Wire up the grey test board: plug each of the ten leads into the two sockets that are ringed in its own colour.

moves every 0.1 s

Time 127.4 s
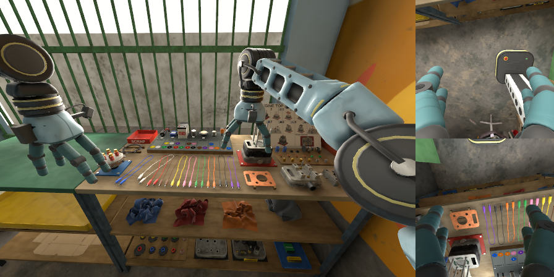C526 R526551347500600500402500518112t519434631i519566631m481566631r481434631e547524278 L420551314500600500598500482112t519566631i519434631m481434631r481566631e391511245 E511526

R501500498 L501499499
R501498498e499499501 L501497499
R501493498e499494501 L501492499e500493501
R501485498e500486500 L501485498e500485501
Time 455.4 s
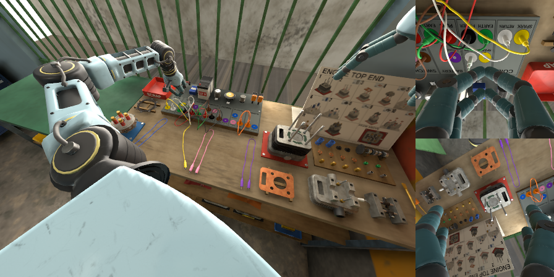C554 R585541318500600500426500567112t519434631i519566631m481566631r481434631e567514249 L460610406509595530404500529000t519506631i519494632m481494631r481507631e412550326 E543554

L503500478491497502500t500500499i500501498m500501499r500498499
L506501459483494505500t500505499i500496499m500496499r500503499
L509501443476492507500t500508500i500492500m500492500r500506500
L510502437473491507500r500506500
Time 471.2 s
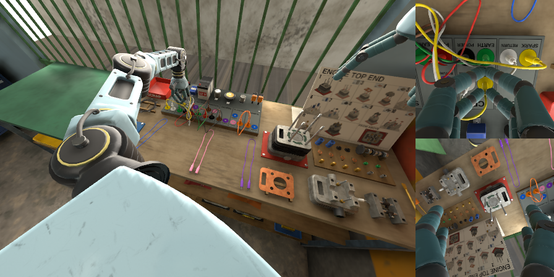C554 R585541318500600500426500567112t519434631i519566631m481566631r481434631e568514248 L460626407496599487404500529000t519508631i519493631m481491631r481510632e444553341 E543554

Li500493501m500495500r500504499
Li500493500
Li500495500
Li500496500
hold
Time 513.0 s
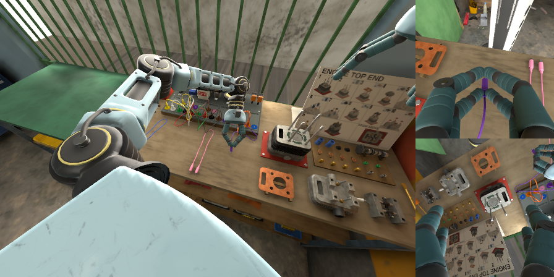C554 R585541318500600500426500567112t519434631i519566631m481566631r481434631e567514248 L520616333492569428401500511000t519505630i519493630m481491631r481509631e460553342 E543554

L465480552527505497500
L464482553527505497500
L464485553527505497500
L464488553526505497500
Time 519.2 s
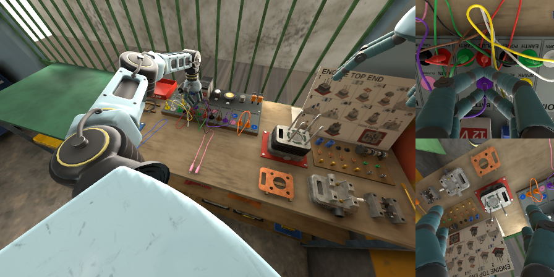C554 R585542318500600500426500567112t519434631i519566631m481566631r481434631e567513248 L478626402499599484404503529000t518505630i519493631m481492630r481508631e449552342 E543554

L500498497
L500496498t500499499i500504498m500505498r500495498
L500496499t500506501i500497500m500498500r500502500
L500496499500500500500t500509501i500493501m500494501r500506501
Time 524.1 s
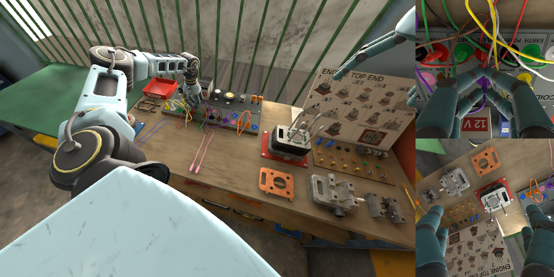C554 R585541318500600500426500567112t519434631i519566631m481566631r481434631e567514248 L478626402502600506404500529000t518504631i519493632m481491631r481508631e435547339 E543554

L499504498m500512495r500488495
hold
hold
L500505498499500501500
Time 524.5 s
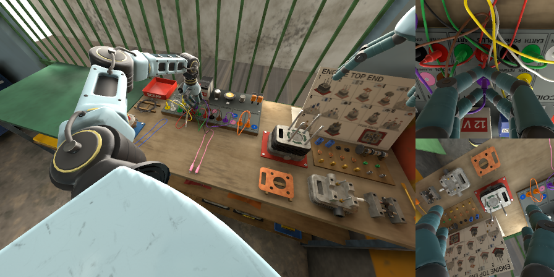C554 R585541318500600500426500567112t519434631i519566631m481566631r481434631e567514249 L478626402502600506404500529000t518504631i519493632m481491631r481508631e435547340 E543554

L499507498
L499509498498500501500
L498510498
L498511499
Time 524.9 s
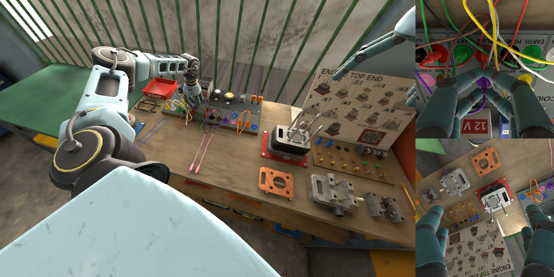C554 R585541318500600500426500567112t519434631i519566631m481566631r481434631e567514249 L478627403501600505404500529000t518504631i519493632m481491631r481508631e436548340 E543554

L498513499498500501500
L498512499
L498512497497500501500
L498512497t500493497i500511495m500510496r500491496
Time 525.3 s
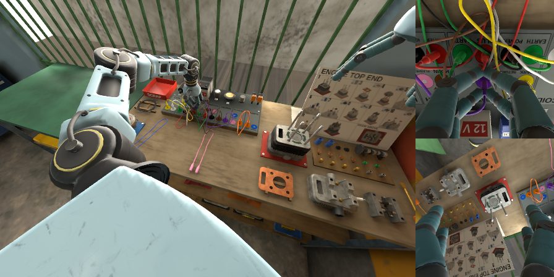C554 R585541318500600500426500567112t519434631i519566631m481566631r481434631e567514250 L478628403501600505404500529000t518504631i519493632m481491631r481508631e436548341 E543554

hold
hold
Lr500490497
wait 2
L498502497
L499495497
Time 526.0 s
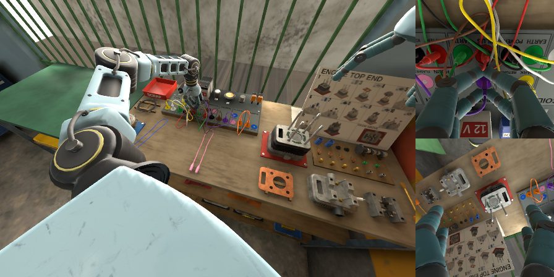C554 R585541318500600500426500567112t519434631i519566631m481566631r481434631e567514249 L478628403501600504404500529000t518504631i519493632m481491630r481509630e437548341 E543554

L499494497
L500495497i500513494m500511496r500489496
Lt500492497
Lt500492496m500512495
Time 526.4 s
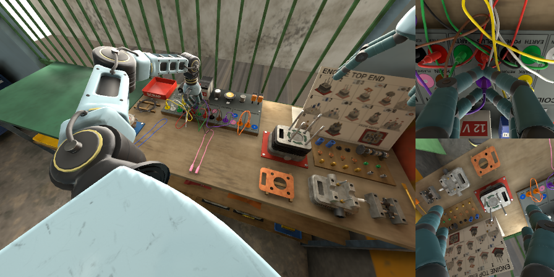C554 R585541318500600500426500567112t519434631i519566631m481566631r481434631e567513248 L478627401500600502404500529000t518504632i519493632m481491631r481508631e436548339 E543554

Lr500489495
hold
hold
L500497497
L500496497
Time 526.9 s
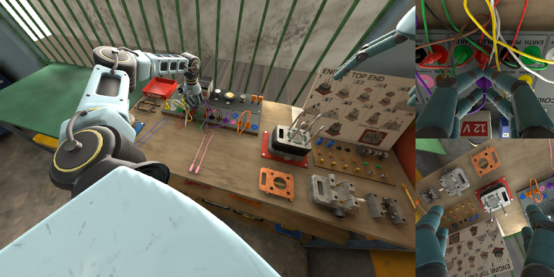C554 R585541318500600500426500567112t519434631i519566631m481566631r481434631e567513248 L478627401500600502404500529000t518504631i519493632m481491631r481508631e436548339 E543554

hold
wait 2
Lt500494497i500511495m500510496r500490496
L500496498t500500499i500504497m500504498r500496498
Lt500507499i500496498m500498499r500503499
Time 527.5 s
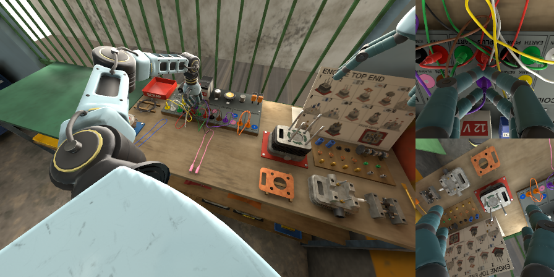C554 R585541318500600500426500567112t519434631i519566631m481566631r481434631e567513248 L478627401500600502404500529000t518505631i519493632m481491631r481509631e436548339 E543554

Lt500508500i500494499m500497500r500504500
Li500494500m500496500r500504500
Li500495500
Li500498500m500499500
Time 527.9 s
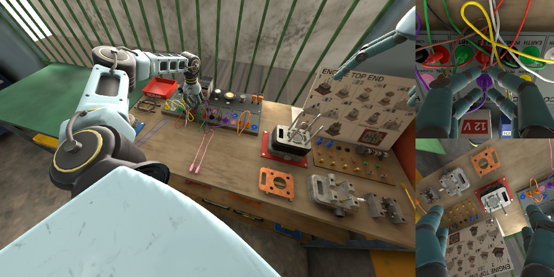C554 R585541318500600500426500567112t519434631i519566631m481566631r481434631e567513248 L478626402501600502404500529009t518512631i519487631m481487631r481513631e436548340 E543554

hold
L500498498i500501500
L500496498
L500491498
L500484498
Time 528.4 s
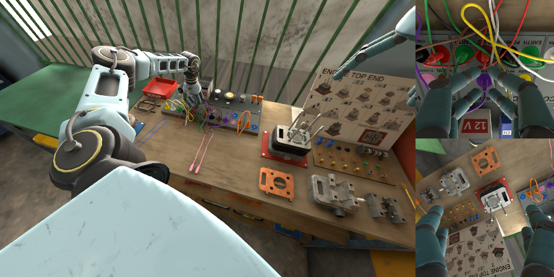C554 R585541318500600500426500567112t519434631i519566631m481566631r481434631e567513248 L478625401501600502404500529009t518513631i519487631m481487631r481513631e436547339 E543554

L501474490497500501500
L503463476493500503500
L506464458487501504500
L507474444482502506500
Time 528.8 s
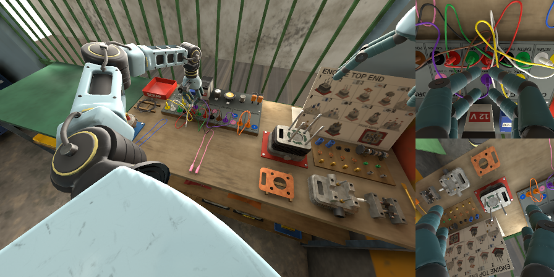C554 R585541318500600500426500567112t519434631i519566631m481566631r481434631e567513248 L479615395498600496404500530010t518513631i519487631m481487631r481513631e433544338 E543554

L508487435478502507500
L509495432476502508500e504497501
L509500431475502508500
L509504431475502508500
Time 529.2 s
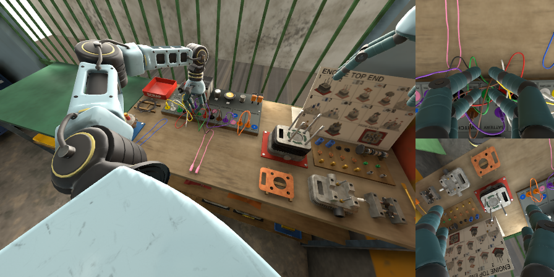C554 R585541318500600500426500567112t519434631i519566631m481566631r481434631e567514248 L482612374490595472405499532010t518513631i519487631m481487631r481513631e432543338 E543554

L509507430476502508500
L510509430476502509500
L510512431476502509500
L510515432476502509500
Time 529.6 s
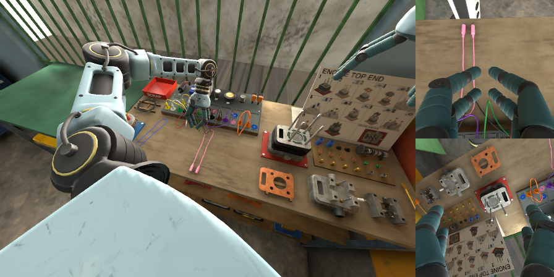C554 R585541318500600500426500567112t519434631i519566631m481566631r481434631e567514248 L485615351480583448406499534010t518513631i519487631m481487631r481513631e434545339 E543554

L509517432476502508500
L509518432476501508500e522513507
L508517437478501508500e523513506
L508515445481501507500
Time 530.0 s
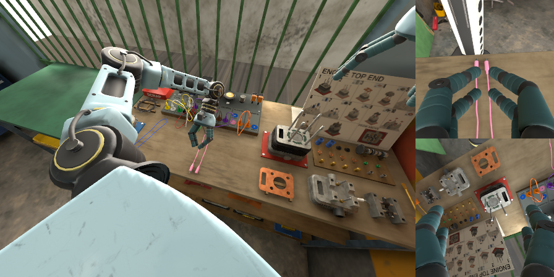C554 R585541318500600500426500567112t519434631i519566631m481566631r481434631e567514248 L488621328472565429407499537010t518513631i519487631m481487631r481513631e441549341 E543554

L505511461487501505500
L503506477
hold
L500500496499499500500
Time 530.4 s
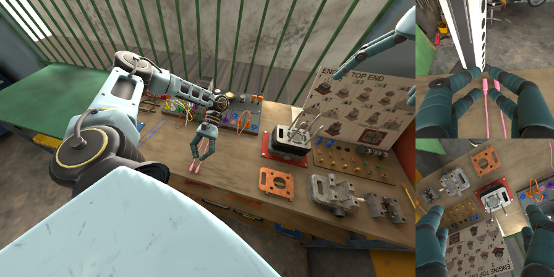C554 R585541318500600500426500567112t519434631i519566631m481566631r481434631e567514248 L489623319468555423407499538010t518513631i519487631m481487631r481513631e444552342 E543554

hold
hold
L498515496493500503500
L496529494486500506500
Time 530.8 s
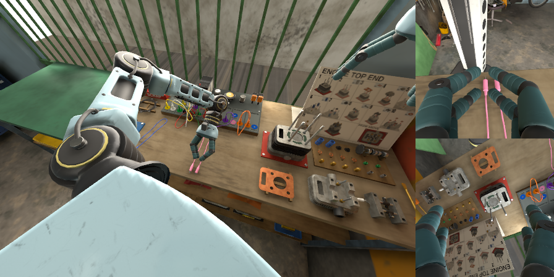C554 R585541318500600500426500567112t519434631i519566631m481566631r481434631e567514249 L489624319468553421407500537010t518513631i519487631m481487631r481513631e445552342 E543554

L496536493481500508500
L498531494480500508500
L499522495483500507500
L500513495487500505500
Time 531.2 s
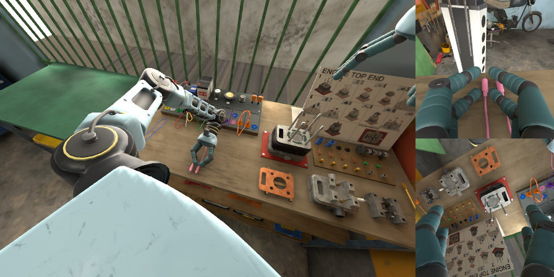C554 R585541318500600500426500567112t519434631i519566631m481566631r481434631e567514248 L488633317465533413407499537010t518513631i519487631m481487631r481513631e457564341 E543554

L500506496493500503500
L500502497
hold
hold
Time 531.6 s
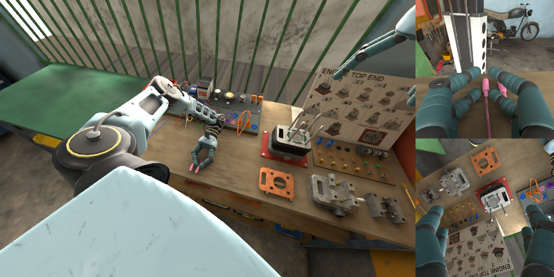C554 R585541318500600500426500567112t519434631i519566631m481566631r481434631e567514248 L488636316464524410407500537010t518513631i519487631m481487631r481513631e460568340 E543554

hold
hold
hold
L500500499t500495500i500505500m500505500r500495500
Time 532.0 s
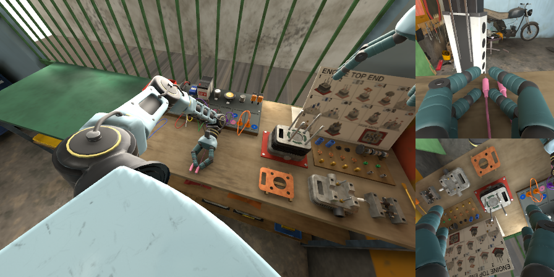C554 R585541318500600500426500567112t519434631i519566631m481566631r481434631e567514248 L488636316464524410407499537010t518513631i519487631m481487631r481513631e460568340 E543554

hold
Lt500494500i500505500m500505500r500495500
Lt500495500i500505500r500499500
Lt500499499i500501499m500502499r500497499
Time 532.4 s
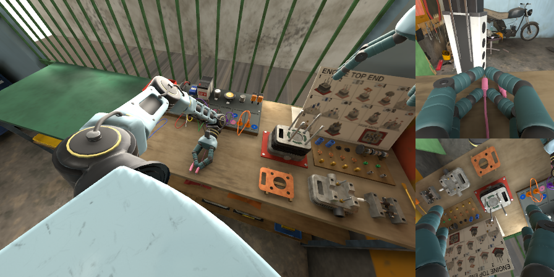C554 R585541318500600500426500567112t519434631i519566631m481566631r481434631e567514248 L488636316464524410407499537000t518507631i519492631m481490632r481510632e460568340 E543554

L500501498t500497498i500505497m500507497r500492497
L499503498t500494496i500510494m500512494r500487494
Lt500493496i500512494m500514493r500486493
Lt500495498i500508497m500511495r500489495
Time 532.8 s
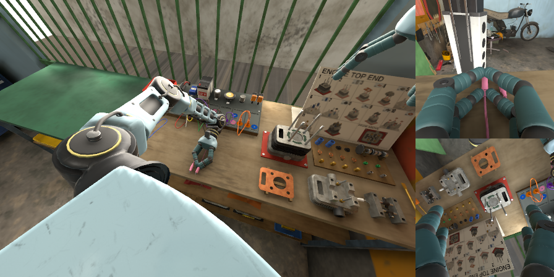C554 R585541318500600500426500567112t519434631i519566631m481566631r481434631e567514249 L488636316464524410407500537000t518505630i519494630m481492631r481509631e460568340 E543554

Lt500493497i500511495m500513494r500486494
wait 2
L500501499t500494498i500509496m500512495r500488495
L500500499t500495498i500508496m500511495r500489495
L500497498t500496498i500507497m500510496r500490496
L500494499t500496498m500509496
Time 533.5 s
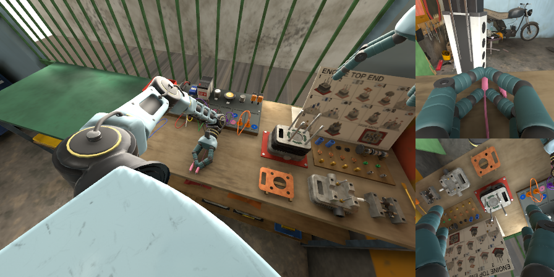C554 R585541318500600500426500567112t519434631i519566631m481566631r481434631e567514249 L488636316464524410407499537000t518506630i519494630m481492631r481509631e460568340 E543554

L500488500502500499500i500506497r500491496
L501483501503500498500i500506498
L501486500t500496499m500508497
L500492500
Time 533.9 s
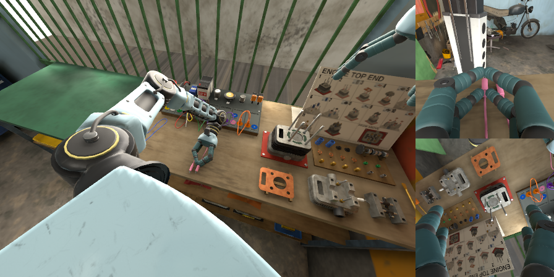C554 R585541318500600500426500567112t519434631i519566631m481566631r481434631e567514249 L488632317464527411407500537000t518506630i519493630m481491631r481509631e457565341 E543554

L500497499501500500500r500492497
hold
hold
Lr500491496
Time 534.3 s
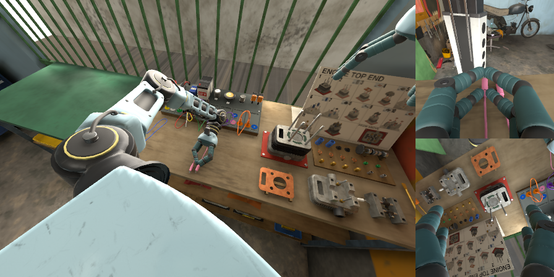C554 R585541318500600500426500567112t519434631i519566631m481566631r481434631e567514248 L488632317464528411407500537000t518506631i519493631m481491631r481509631e457564341 E543554

L504491504504500498500
L512475514512501495500
L520463525521503491500
L526461532528504488500
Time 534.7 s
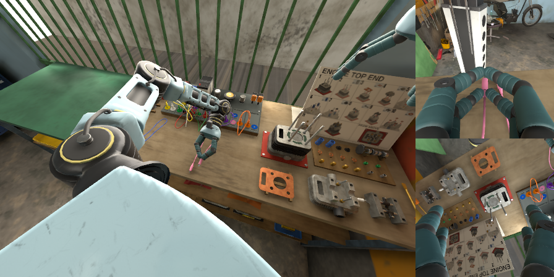C554 R585541318500600500426500567112t519434631i519566631m481566631r481434631e567514248 L492624322465543417408500539000t518506631i519493631m481491631r481509631e455558342 E543554

L529465536532504486500
L531468539533504485500e495463500
L531471540533504485500
L531475540533504485500
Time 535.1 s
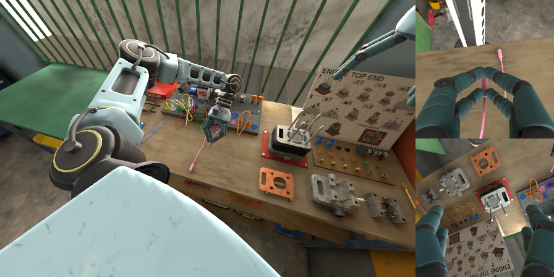C554 R585541318500600500426500567112t519434631i519566631m481566631r481434631e567514248 L502615337472576442410500543000t518506631i519493631m481491631r481509631e452545342 E543554

L530480540533504484500
L530485540533504483500
L530489541533504482500
L531493541533504482500
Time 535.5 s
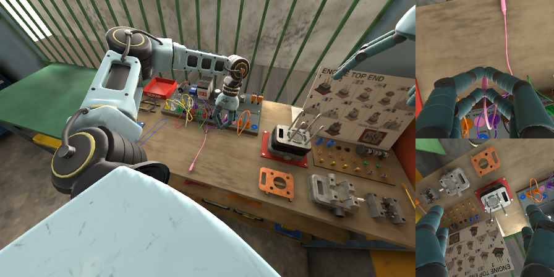C554 R585541318500600500426500567112t519434631i519566631m481566631r481434631e567514249 L512611350485595471412500547000t518506631i519493631m481491631r481509631e450539342 E543554

L531496542533504482500
L531499542533504482500
L529501540530504482500
L525502534526504484500e498500500
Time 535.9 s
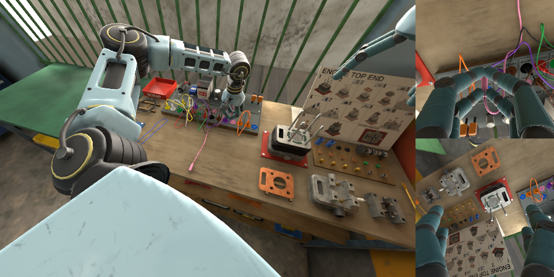C554 R585541318500600500426500567112t519434631i519566631m481566631r481434631e567514249 L524610367507599512414500551000t518506631i519493631m481491631r481509631e448537341 E543554

L518502525519503488500e499499500
L510502513
L504502504505501497500
hold
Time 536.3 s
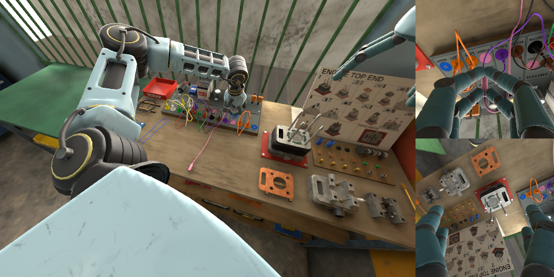C554 R585542318500600500426500567112t519434631i519566631m481566631r481434631e567513248 L528611372515596524415500553000t518506631i519493631m481491631r481509631e448537341 E543554

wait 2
L499499498
hold
L502503498
L506511498
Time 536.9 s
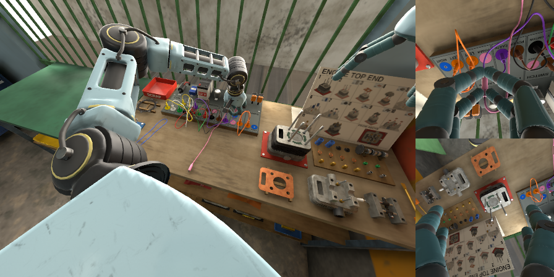C554 R585541318500600500426500567112t519434631i519566631m481566631r481434631e567513248 L528612372515596525415500553000t518506631i519493631m481491631r481509631e447537341 E543554

L508521498500500499500
L506529498
L503531498
L500527498500500499500r500491497
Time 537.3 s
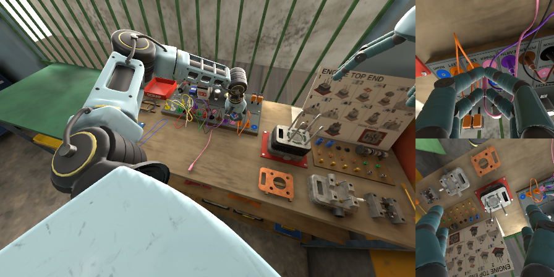C554 R585542318500600500426500567112t519434631i519566631m481566631r481434631e567513248 L530621372516596524415500553000t518506631i519493631m481491631r481509631e451540342 E543554

L497519498
L493512498500500499500
L492505498
L492502498
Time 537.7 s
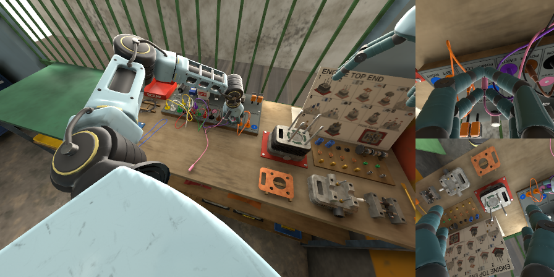C554 R585541318500600500426500567112t519434631i519566631m481566631r481434631e567513248 L528626372517596524415501553000t518506631i519493631m481491631r481509631e450543342 E543554

L495502499
L497505499e497507500
L499507499499500501500m500509496e502509501
L500506498496500503500
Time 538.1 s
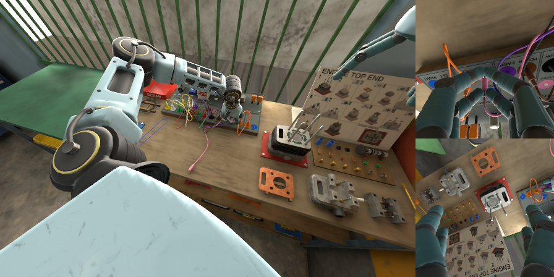C554 R585541318500600500426500567112t519434631i519566631m481566631r481434631e567514248 L527627372516596524415501553000t518506631i519493631m481491631r481508631e449544342 E543554

L500505498492500506500
L498503500487500508500
L498501502484500510500
L500500503483500510500
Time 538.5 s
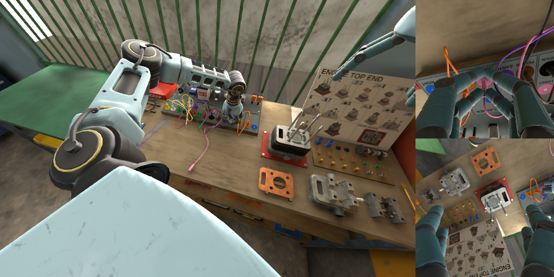C554 R585542318500600500426500567112t519434631i519566631m481566631r481434631e567513249 L526627373508599510415501553000t518506631i519493631m481491631r481508631e453545343 E543554

L502500502486500509500
hold
L501502499496500503500m500509497
L500502498498500501500
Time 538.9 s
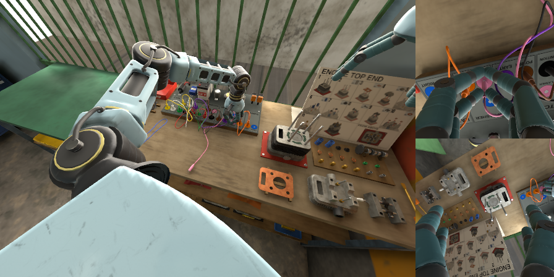C554 R585542318500600500426500567112t519434631i519566631m481566631r481434631e567513248 L527627373502600501415501553000t518506631i519493631m481491631r481508631e459546343 E543554

hold
hold
hold
L500503500495500504500t500495498i500508497m500511496r500490496
L500504502490500507500t500494497i500509496r500490495
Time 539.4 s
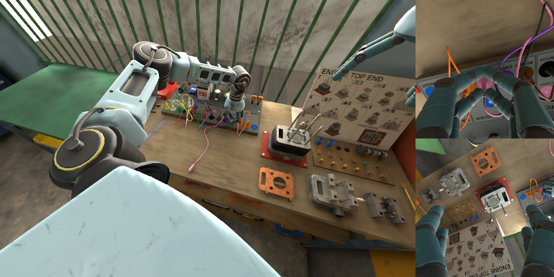C554 R585542318500600500426500567112t519434631i519566631m481566631r481434631e567513248 L527627373501600500415501553000t518505631i519493631m481491631r481508631e460547343 E543554

L501506502487501508500m500512495
L501508501488501507500
L500509499492501505500
L499510499m500511496r500489496
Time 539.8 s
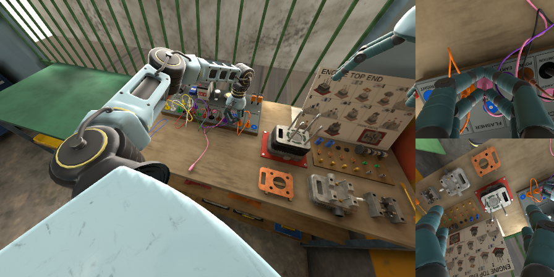C554 R585542318500600500426500567112t519434631i519566631m481566631r481434631e567514249 L527627374494599487415502553000t518505630i519493631m481492631r481509630e469550342 E543554

L498510499498500502500
Lt500496498i500507497m500509497r500491497
hold
hold
L499502499
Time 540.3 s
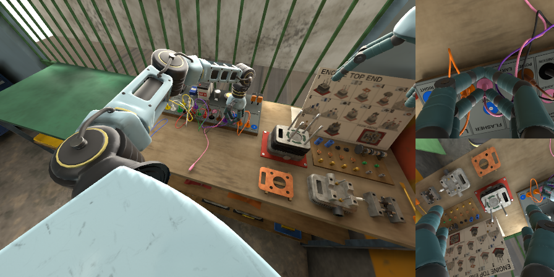C554 R585542318500600500426500567112t519434631i519566631m481566631r481434631e568514250 L528628374493599487415501553000t518505630i519493631m481492631r481509630e470551343 E543554

L500495499
L500494499
Lt500495498i500509496m500511496r500489496
hold
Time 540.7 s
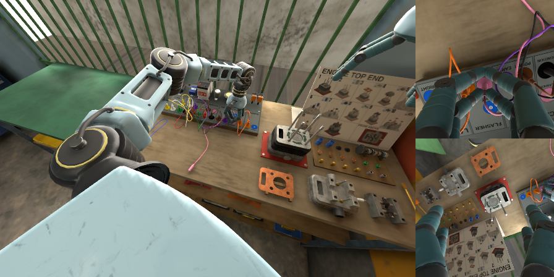C554 R585542318500600500426500567112t519434631i519566631m481566631r481434631e567513248 L527627373492599485415501553000t518505630i519493631m481491631r481509631e469549341 E543554

hold
L500497498t500494498
Lm500511495
Lt500496498i500507497m500510496r500491496
Lt500500499i500502499m500504498r500496498
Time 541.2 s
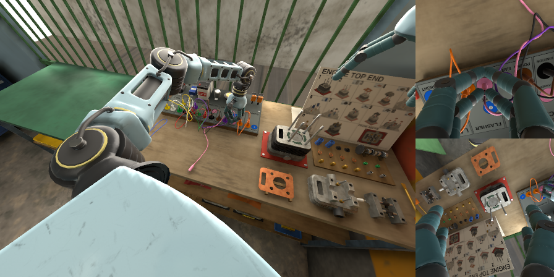C554 R585541318500600500426500567112t519434631i519566631m481566631r481434631e567513248 L527626373492599485415501553000t518505631i519494631m481492631r481508631e469549341 E543554

Lt500506500i500496500m500498499r500502499
Lt500507501i500494501m500496500r500504500
L500498498m500496500r500504500
Lt500503500r500504500
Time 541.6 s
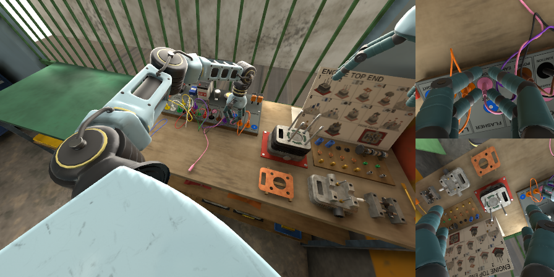C554 R585541318500600500426500567112t519434631i519566631m481566631r481434631e567513248 L527626373492599485415501553008t518513631i519489631m481488631r481512631e469549341 E543554

Li500498500
Lr500503501
L500498499
L500497499
L500492498r500501500
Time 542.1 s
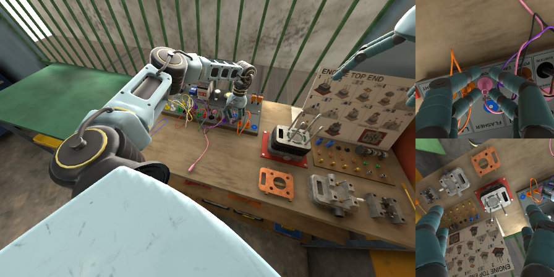C554 R585541318500600500426500567112t519434631i519566631m481566631r481434631e567513248 L527626373492599485415501553010t518513631i519487631m481487631r481514632e469549341 E543554

L499485498
L495475493498500502500
L487464483495500505500r500499500
L477464470490500508500r500498500
